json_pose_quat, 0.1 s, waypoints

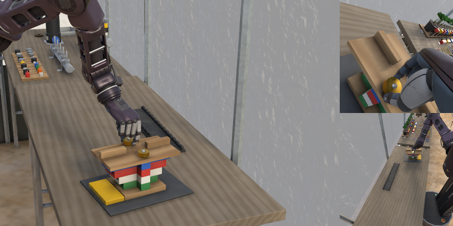R 318 -426 123, 0 0 -100, 30 -95 0, 12, tips 12 23 104, 13 57 105, 6 38 52, -8 36 47, -18 35 43. Base. Camera -357 -1494 676, 57 75 -35, 80 -60 2
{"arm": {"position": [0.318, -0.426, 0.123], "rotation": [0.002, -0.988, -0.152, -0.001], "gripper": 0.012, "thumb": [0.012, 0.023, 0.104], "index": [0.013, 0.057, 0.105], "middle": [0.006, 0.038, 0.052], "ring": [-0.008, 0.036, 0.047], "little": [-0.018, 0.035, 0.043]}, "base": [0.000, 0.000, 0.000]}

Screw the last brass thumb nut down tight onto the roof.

{"arm": {"position": [0.319, -0.426, 0.125], "rotation": [0.002, -0.995, -0.100, -0.001], "gripper": 0.000, "thumb": [0.020, 0.063, 0.082], "index": [0.020, 0.018, 0.082], "middle": [0.006, 0.037, 0.053], "ring": [-0.009, 0.037, 0.047]}}
